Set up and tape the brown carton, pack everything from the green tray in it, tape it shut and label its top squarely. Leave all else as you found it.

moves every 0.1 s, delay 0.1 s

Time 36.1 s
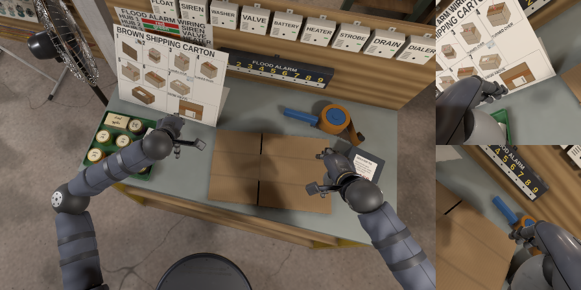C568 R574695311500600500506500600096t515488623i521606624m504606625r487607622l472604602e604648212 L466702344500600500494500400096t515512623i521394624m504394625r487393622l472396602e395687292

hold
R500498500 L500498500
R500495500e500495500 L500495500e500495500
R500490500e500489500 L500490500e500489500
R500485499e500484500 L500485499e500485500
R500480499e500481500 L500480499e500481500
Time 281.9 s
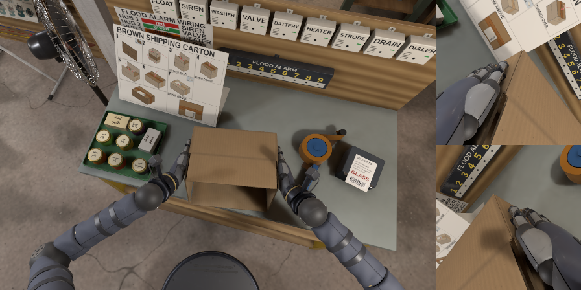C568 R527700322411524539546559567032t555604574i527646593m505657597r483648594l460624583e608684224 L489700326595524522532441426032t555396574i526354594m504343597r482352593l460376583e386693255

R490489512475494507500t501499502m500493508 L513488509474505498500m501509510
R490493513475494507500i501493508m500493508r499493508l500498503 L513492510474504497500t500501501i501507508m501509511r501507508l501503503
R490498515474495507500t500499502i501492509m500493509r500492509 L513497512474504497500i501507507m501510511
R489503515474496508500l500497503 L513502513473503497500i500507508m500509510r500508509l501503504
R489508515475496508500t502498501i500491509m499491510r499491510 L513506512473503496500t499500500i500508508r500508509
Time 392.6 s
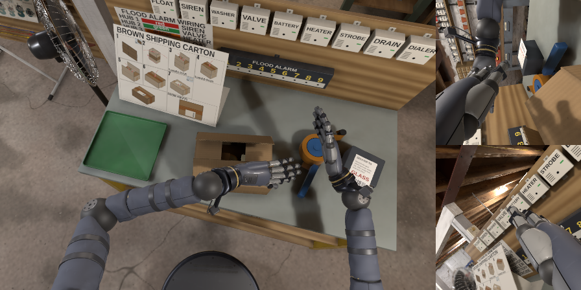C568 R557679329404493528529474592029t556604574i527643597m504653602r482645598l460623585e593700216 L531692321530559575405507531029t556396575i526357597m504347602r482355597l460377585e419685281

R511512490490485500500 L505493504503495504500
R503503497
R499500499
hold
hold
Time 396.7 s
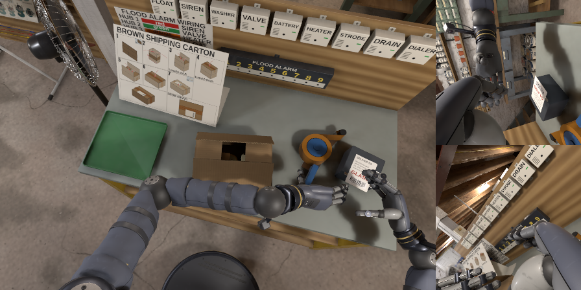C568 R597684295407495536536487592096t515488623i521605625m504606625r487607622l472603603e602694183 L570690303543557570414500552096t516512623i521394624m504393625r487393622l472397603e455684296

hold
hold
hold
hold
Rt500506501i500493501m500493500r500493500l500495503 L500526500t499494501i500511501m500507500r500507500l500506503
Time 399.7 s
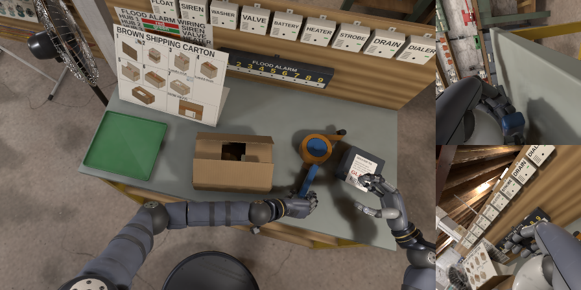C568 R596684296407495536536487592061t515509624i521585625m504586625r487586622l473586610e602694183 L569736304542557570414500551027t515476624i521435626m504433625r487433622l472431609e450701280

Rl500501499 Lt500495500i501500500m500505500r500506500l500505500
Rl500500499 Lt500495500m500505500r500506500l500505500
Rl500500499 Lt499500500m500505500r500506500l500505500
Rl499504499 Lt500493498i500507499m500502499l500505500
Lt502478493i499514496m500506497
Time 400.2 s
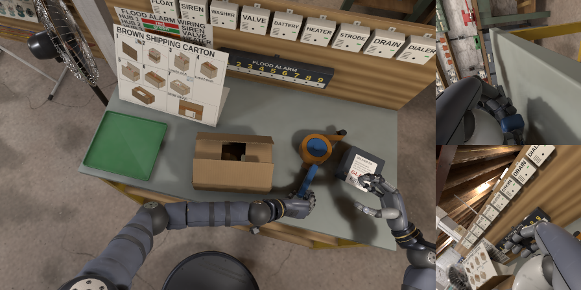C568 R596684296407495536536487592062t515509624i521585625m504586625r487586622l474582611e602694183 L569736304542557570414500551021t515473625i521436626m504438626r487442622l472439609e449701280

L500497501499499501500t504465485i499520492m500508495
Rl500500499 L501483501494499503500t504463483i499520492m500510495r501506498
Rl500500499 L501467501489500505500t504463483i498521491m500511495r501508497l500502500
L500460502487500506500t503464484
Rl498506498 L500460502486500507500t502464483
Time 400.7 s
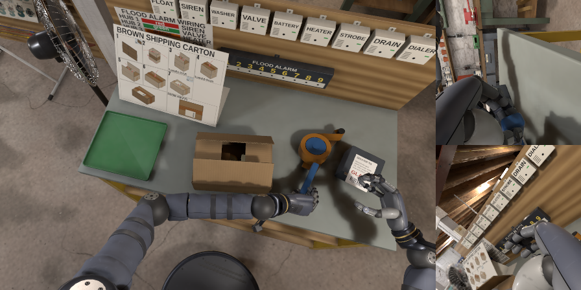C568 R596684296407495536536487592062t515509624i521585625m504586625r487586622l474582611e602694183 L569728304539567564414501551016t517470624i520439625m504440625r488445622l472442609e451696286

Rl498506498 L501461501486499506500m501508497r500503499
L501463501486499506500
L501464502487499506500t499464483i503523491r500499500
Rl500500499 L501463502486498506500r500497501
Rl499504499 L501455503481497507500
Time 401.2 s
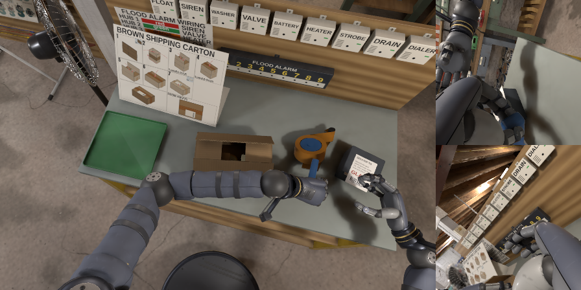C568 R596684296407495536536487592062t515509624i521585625m504586625r487586622l473584611e602694183 L569708304530585544413505549015t519469624i521438626m504441625r488447621l472443609e456682297

L502447504476497508500t497464483r500502499
L502448504475496508500i497522491m500509496r501504498
Rl500501499 L502454503475495509500
Rl500501499 L501460503475494509500
Rl500501499 L501466504476493508500t503465484m500513494
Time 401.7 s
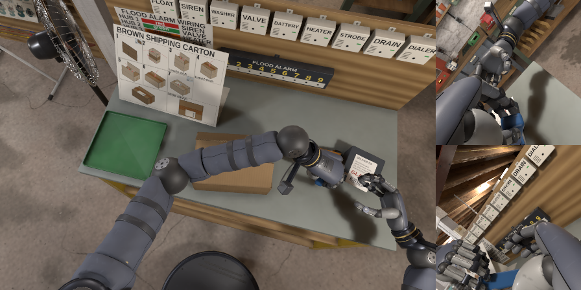C568 R596684296407495536536487592062t515509624i521585625m504586625r487586622l473585610e602694183 L569683305514599503408512538016t513469624i524439626m505437626r488449620l472443609e467666302

Rl500500499 L501473504478491508500e512475503
Rl499504499 L501479504479490508500e507471506
L500483504480490508500t506465484m500514494e504474505
L500488504480489508500e503478504
Rl500501499 L500492503481489509500e502480503
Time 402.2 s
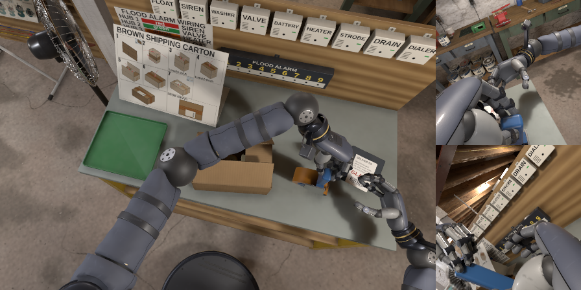C568 R596684296407495536536487592062t515509624i521585625m504586625r487586622l473585610e602694183 L569671305502593463402509517016t512469624i524440626m505436626r489449620l472443609e473653304

L500495504484488508500t508465484e499485503
L500497502489487505500e492490506
R497499500l499505498 L499498501493488503500
R486500504 L498498501497493501500
R474501508
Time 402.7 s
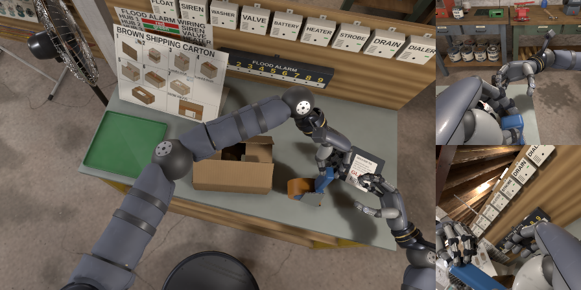C568 R595684296407495536536487592062t515509624i521585625m504586625r487586622l474583611e602694183 L569669306503582443400500494016t513469624i524440626m505436626r489449619l472443609e471646306

R468500511 Lt509465484i496521491
R469498511l500500499
R480498506
Rl499504499
hold
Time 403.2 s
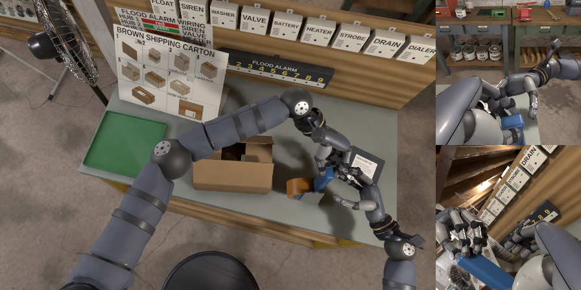C568 R582684301407495536536487592062t515509624i521585625m504586625r487586622l474581611e598698185 L569669306504582443400500493016t514469624i525440626m505437626r489449619l472443609e470647307

L500499499t508465483i494522490
R500500500l500501499
hold
Lt507464483i504521492r499497502
Rl499505498 L498500500
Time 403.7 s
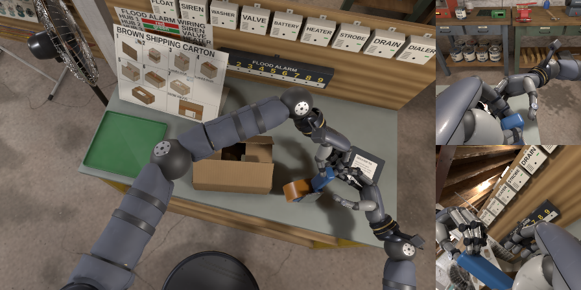C568 R582684301407495536536487592062t515509624i521585625m504586625r487586622l474583611e598698185 L569669306504582443400501493015t516470624i516439625m504439625r489451618l472443609e470647307

Lm501510495r500499501
Lt504464483i499522490r500499500
hold
Rl499500500
R490499502500500499500 Lm500512495r500501500
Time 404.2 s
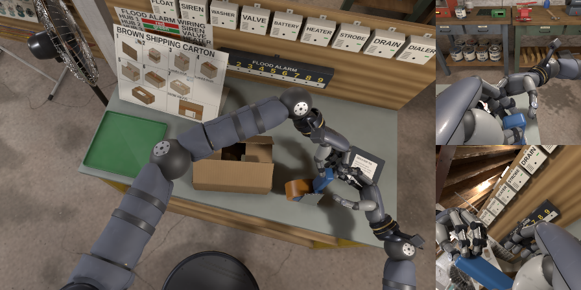C568 R582684301407495536536487592062t515509624i521585625m504586625r487586622l474584610e598698185 L569669306504582443400500493016t517470624i526440625m505438625r488448620l472443609e470647307

R474497507501499497500l500500499e500500504
R464497510l499506498e499501507
R464498511l499506498
R466498511 Li493522490m500514494r500499500
R468498511
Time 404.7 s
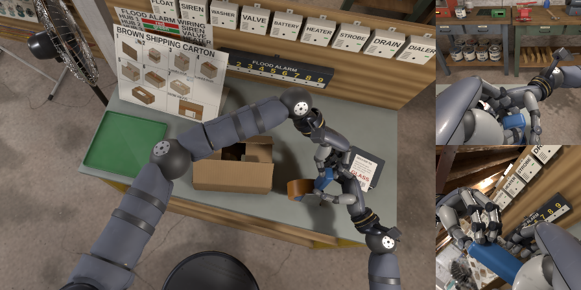C568 R567683305406497535535486593062t515509624i521585625m504586625r487586622l473584611e597699187 L569669306504582443400500493016t516470624i527440625m505437625r488449620l472443609e470647307

R473499510
R480499507 Lt507463483i489522490r500501500
R484499505
R486499504 Lt510463483
R490500503 Lt511463483i494522490r500499500
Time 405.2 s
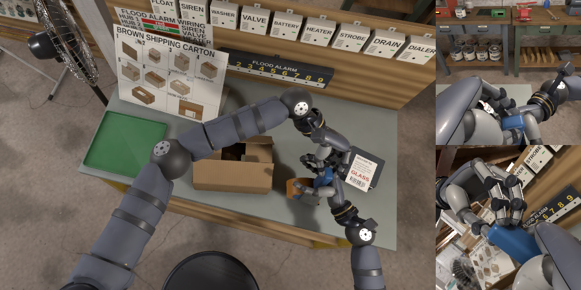C568 R555683310406497535535485593062t515509624i521585625m504586625r487586622l473584611e595701192 L569669306504582443400500493016t514470624i525441626m505437625r488449620l472443609e470647307

R495500501l499505498
Rl499504498 Lm500511495
Lt507462482r500501500
Rl500500499
Ri500488500m500489500r500487500l494504499
Ri502493502m498493503r497491502l497490502 Lr500499500
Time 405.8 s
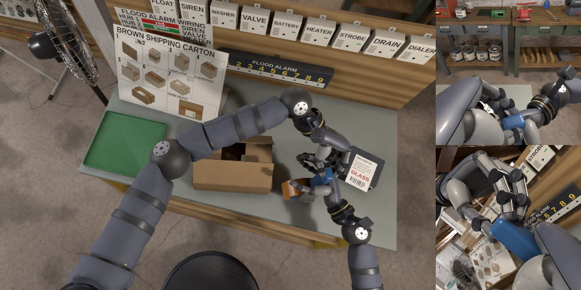C568 R553683311406497535535485593062t515509624i521585625m504586625r487586622l474584611e595701193 L569669306504582443400500493016t518471624i524440626m505440625r488449620l472443609e470647307

Ri502484498m500485496r498485498l499485502
Ri502484497m501485496r500485497l500485502
Ri500484497m501485495r502485496l502486500 Lt506462482i496523489r500501500
Ri499485495m501486494r502486495l502486499
Ri498486494m500487493r502486494l503486498 Li498522490
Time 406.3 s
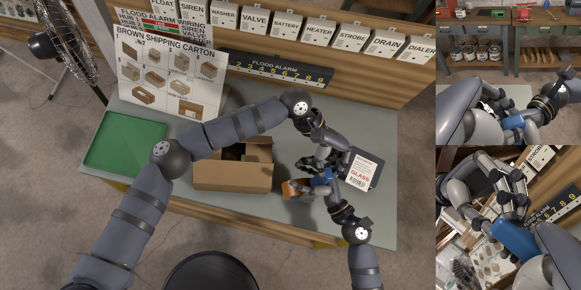C568 R553683311406497535535485593040t515508624i523563624m505565622r486564620l471566613e595701193 L569669306504582443400501493016t517471624i522440626m504440625r488448620l472443609e470647307

Ri498486494m500487493r502487493l504487497 Li503519492m500509496r500499500
Ri498487493m500488492r502488493l506488496 Lt504462482i500520491r500498501
R499499500500500500500i499488492m501489491r501488492l506488495 Lt502463483i494523489
Ri499488491m501489490r501489491 Li498522490r500501500
Ri499491492m501490490r501490491l504493496
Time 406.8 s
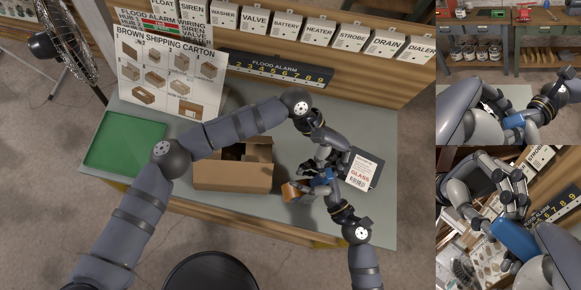C568 R553683311406497534534485593019t515508624i520541613m505545610r490544609l478545608e595701193 L569669306504582443400501494015t519470624i520440625m504440625r488448621l472443609e470647307

Ri499494493m500491489r501491490l503495496 Li495523489r500500499
Rm500492489r501491490 Li491524488r500498500
Ri500498496m500493489r501492489l501500499
Ri500499496m500494489r501493489l501502499 Lt504462483i494523489r500501500
Ri500499496m500497491r501494489l501503500 Li499521491
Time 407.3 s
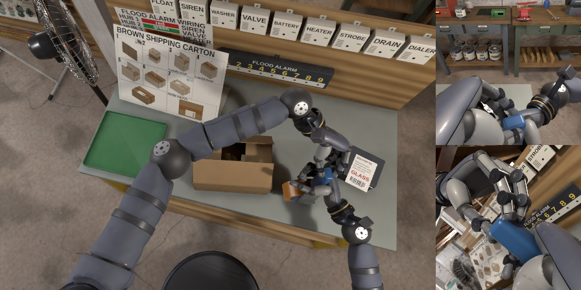C568 R553683311406497535535485593007t515508624i519531603m506530593r491529594l480536603e595701193 L569669305504582443400500494016t516471624i521441625m504440625r488447620l472443609e470647307

Ri499499496m500499493r501496491l502500498 Li500520492
Ri499499496m500501495r500499493l503496496
Ri499499496m500501495r500500495l503495495 Lt504462483i497522490
Ri500500496m500501496r500501495l503493493 Li501520492r500499500
Rm500502496r500501496l503492492
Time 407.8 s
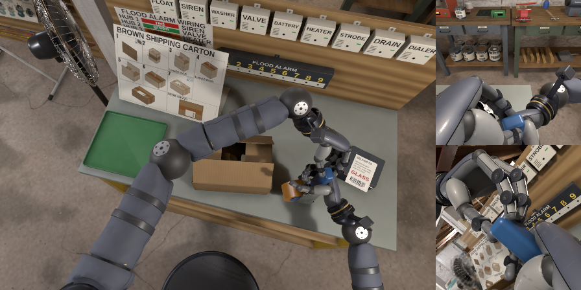C568 R553683311406497534534485593006t515508624i518530597m506528581r492524580l481535599e595701193 L569669305504582443400501494016t516471624i518440625m504440625r488449620l472443609e470647307

Ri501501500m500502496r500502496l503492492
Ri500500499m500502496r500502497l503494493 Lt504463483i498522490m501510496r500501500
Ri500500498m500502496r500503497l503498495
Lt503463483i495523489
Rm500502496r499503497 Li490525488m500510496r500499500
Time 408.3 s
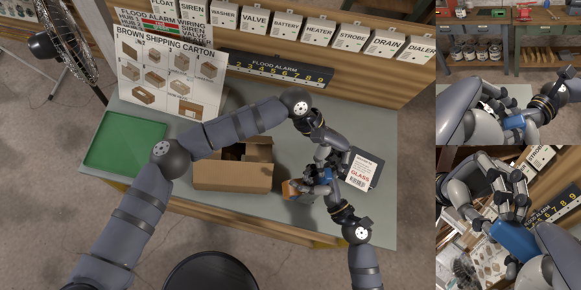C568 R553683311406497534535485593007t515508624i518530593m506531574r492526572l482526590e595701193 L569669306504582443400500493016t517471624i530442625m505439625r488449620l472443609e470647307

Rm500503496r499502497l502499498 Lt505462483i492524488
Ri500500499r499502496l503499497 Li500520492
Ri500500498m500503497r499503497l503498496 Lr500501500
Ri500500498m500503497r500503497l503498496
Ri500500498m500503497r500503497l503498496
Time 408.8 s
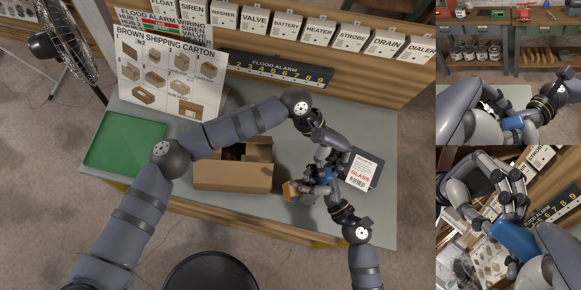C568 R553683311406497534534485593009t515508624i518530591m506535569r491530566l483525587e595701193 L569669305504582443400500494016t515471624i519440625m505439625r488448620l472443609e470647307

Rm500503497r500503497 Li502519492r500499500
Ri500500499m500503497r499503497
hold
Rm500503497r499503497 Lt505463483i500521491r500501500
hold
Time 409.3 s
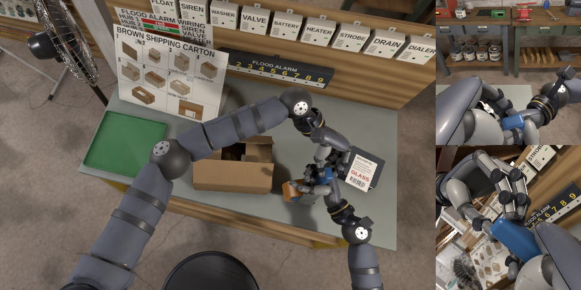C568 R553683311406497534534486593011t515508624i518530589m506538566r491533563l484523584e595701193 L569669306504582443400501493016t516471624i521440625m505439625r488448620l472443609e470647307

Rm499503496r499503496
Ri500500499 Li495523490r500499500
Ri500500498m499502495r499502495
Rm500502495
Lr500501500
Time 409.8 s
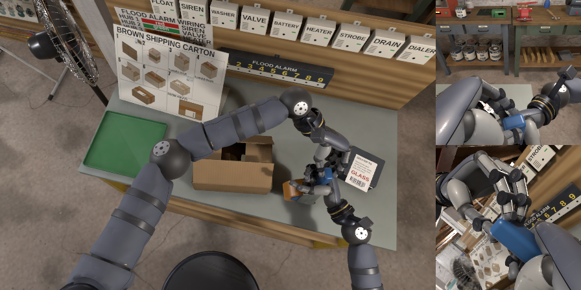C568 R553683311406497535535485593011t515508624i518530588m505539565r490533563l484523584e595701193 L569669306504582443400500493016t517471624i524441626m505439625r488448620l472443609e470647307

hold
L500500499t502478493i497513495m500505498
Lt500498500i500501500m500501500r500499500
Lt500501500i501499500m500499500r500497500l500498500
L500500500t500502500i501497500m500497500r500496500l500497500
Lt500502499i501496500m500496500r500495500l500495500
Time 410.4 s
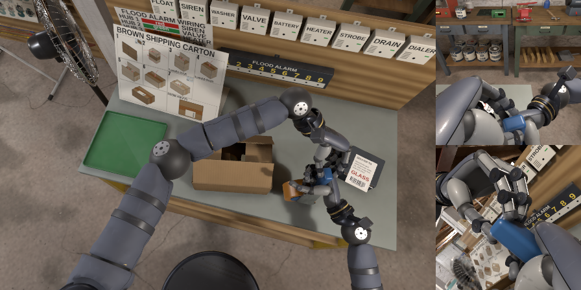C568 R553683310406497535535485593011t515508624i518530587m505539565r490533562l484523584e595701193 L569669306504582443400500493020t516474625i524440626m505439625r488448620l472442609e470647307

Lt500504499i500492500m500493500r500491501l499490500
Lt500511499i499485500m500486500r500481501l500485501
Lt499510500i498487500m499488500r500484501l500487501
Lt499506501i498491500r500488501l501488500
Lt499501501i498497500r500492501l501493499
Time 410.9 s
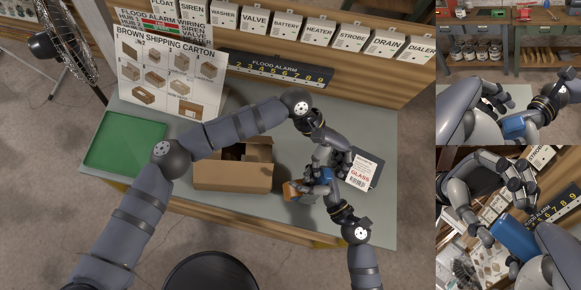C568 R553683311406497535535485593011t515508624i518530587m505539565r490533562l484523584e595701193 L569669306504582443400500493045t516485624i523424626m505424625r488428621l472426610e470647307

Lt500499500
hold
Lt500499500
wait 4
L500499500
L500495503
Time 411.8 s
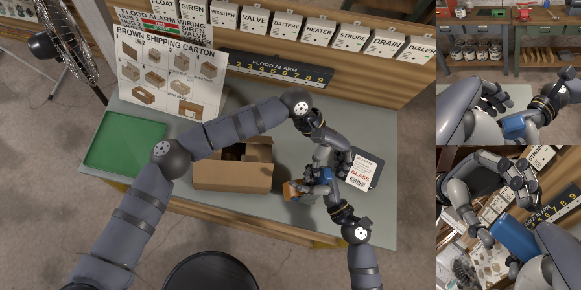C568 R553683311406497535535485593011t515508624i518530587m505539565r490533562l484523584e595701193 L569669306504582443400500493046t515484625i521423626m504423626r488422622l473420609e470647307

L499487508
L499481512
L499479514
L490479513
L470480513
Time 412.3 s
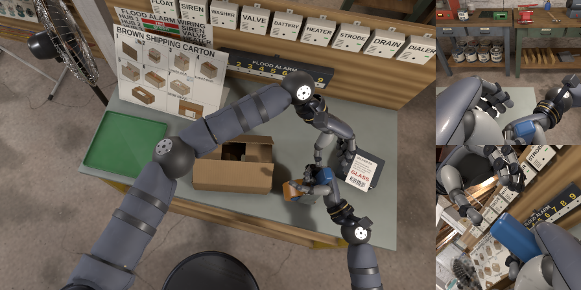C568 R553683311406497535535485593011t515508624i518530587m505539565r490533562l484523584e595701193 L568661311504582443400500493046t515484625i521423626m504423626r488422622l473420609e473642306

R499497500 L457482514e463496514
R498491500 L456484513e463495512
R499486500 L460485511
R501484499 L464485509
R502487499 L472488507
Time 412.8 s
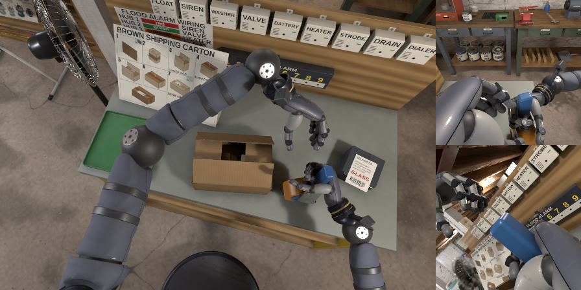C568 R553679311406497534535485593011t515508624i518530587m505539565r490533562l484523584e597699193 L547652318504582443400501493046t515484625i521423626m504423626r488422622l473420609e456639312

R500492499 L486493503
hold
R500499500499500499500 L500500500
hold
hold
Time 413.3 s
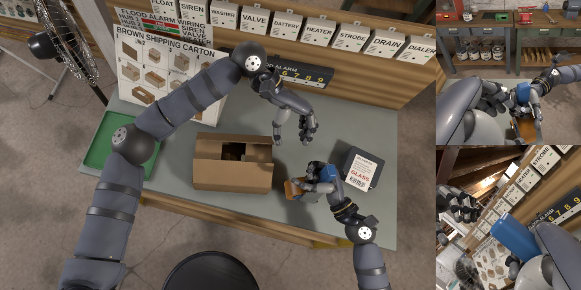C568 R553676311406497535535486593011t515508624i518530587m505539565r490533562l484523584e599697194 L542649320504582443400500493046t515484625i521423626m504423626r488422622l473420609e450639313

hold
hold
Lt513494500i500491500m500496501
Lt538476494i502471496m500478502r499489501l499497500
Lt552454479i504451485m500455497r497468498l496488497
Lt540437463i505447474m500439483r496450488l491471488
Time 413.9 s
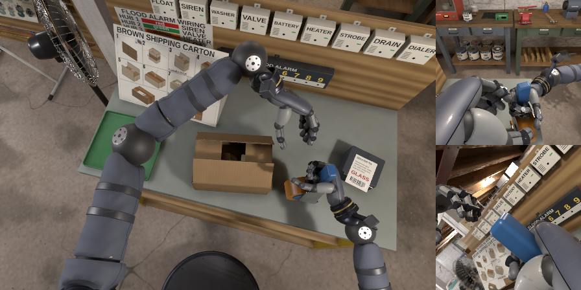C568 R553676311406497535535486593011t515508624i518530587m505539565r490533562l484523584e599697194 L542649320504582443400500493050t541471623i522404625m504409628r487416623l472418609e450639313

Lt505434454i503469481m500453481r496453481l490466481
Li501486488m500475485r497466479l492473482
Lt484477484i501495495m500490491l497488490
Li501494494m500492492r499492492l498493493
L500501500501498500500t496498500
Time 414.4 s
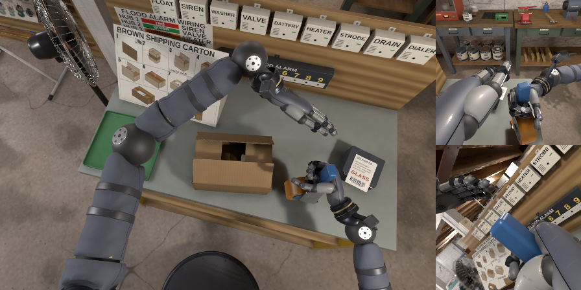C568 R553676311406497535535486593011t515508624i518530587m505539565r490533562l484523584e599697194 L542649320504582443400500493027t559397574i526359600m504352607r482357600l461381589e450639313

L505512508508490498500t498499500
L511525516517481497500i500499499r500499499
L512534515520478496500
L510539509520478495500t501500500i500499499
R498497500498499499500 L506541501519480496500i500501500
